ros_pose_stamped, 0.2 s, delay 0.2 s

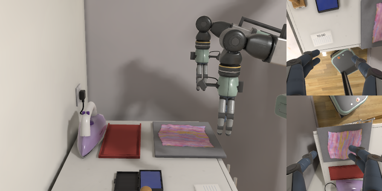R 392 -476 218, 1 0 -100, 49 87 1, 81, tips 0 -54 146, 12 44 147, -12 44 147. L 571 -113 199, 1 0 -100, -63 -78 0, 81, tips 0 54 146, 12 -45 147, -12 -45 147. Camera 1174 554 539, -43 -86 -28, -89 45 1
right_pose: {position: {x: 0.3921, y: -0.4757, z: 0.2176}, orientation: {x: 0.255, y: 0.967, z: 0.002, w: 0.005}}
right_gripper: {position: 0.0810}
right_thumb: {thumb_x: 0.0000, thumb_y: -0.0536, thumb_z: 0.1456}
right_index: {index_x: 0.0115, index_y: 0.0444, index_z: 0.1465}
right_middle: {middle_x: -0.0115, middle_y: 0.0444, middle_z: 0.1465}
left_pose: {position: {x: 0.5709, y: -0.1131, z: 0.1994}, orientation: {x: -0.942, y: 0.335, z: -0.005, w: 0.000}}
left_gripper: {position: 0.0811}
left_thumb: {thumb_x: 0.0000, thumb_y: 0.0537, thumb_z: 0.1457}
left_index: {index_x: 0.0115, index_y: -0.0445, index_z: 0.1466}
left_middle: {middle_x: -0.0115, middle_y: -0.0445, middle_z: 0.1466}

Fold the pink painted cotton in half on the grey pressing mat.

right_pose: {position: {x: 0.3789, y: -0.4805, z: 0.1771}, orientation: {x: 0.519, y: 0.855, z: 0.003, w: 0.009}}
right_gripper: {position: 0.0606}
right_thumb: {thumb_x: 0.0000, thumb_y: -0.0395, thumb_z: 0.1456}
right_index: {index_x: 0.0115, index_y: 0.0371, index_z: 0.1466}
right_middle: {middle_x: -0.0115, middle_y: 0.0371, middle_z: 0.1466}
left_pose: {position: {x: 0.5136, y: -0.2102, z: 0.1693}, orientation: {x: -0.768, y: 0.640, z: -0.011, w: -0.001}}
left_gripper: {position: 0.0607}
left_thumb: {thumb_x: 0.0000, thumb_y: 0.0396, thumb_z: 0.1458}
left_index: {index_x: 0.0115, index_y: -0.0372, index_z: 0.1467}
left_middle: {middle_x: -0.0115, middle_y: -0.0372, middle_z: 0.1467}
